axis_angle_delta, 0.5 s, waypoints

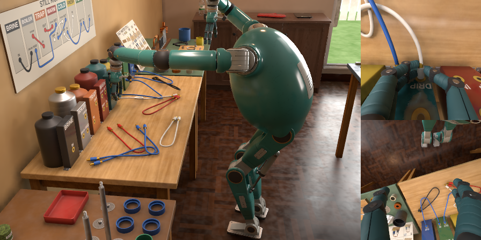R 326 -177 301, 0 0 -100, 0 100 0, 126, tips 0 -75 146, 12 74 147, -12 74 147. L 700 258 68, 7 2 -100, -22 98 1, 7, tips 0 13 144, 12 -10 146, -12 -12 146. Base. Camera -286 1756 821, 34 -82 -45, -93 -38 -2

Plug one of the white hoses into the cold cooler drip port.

right position: 0.1 0.0 0.0; rotation: -0.47 0.87 0.16 0.2
left position: 1.3 0.4 0.1; rotation: 0.11 -0.99 0.13 0.7; gripper: 0.0; thumb: 0.0 -3.1 -1.9; index: 0.0 2.6 -1.4; middle: 0.0 2.7 -1.4
base: 0.1 0.0 0.0
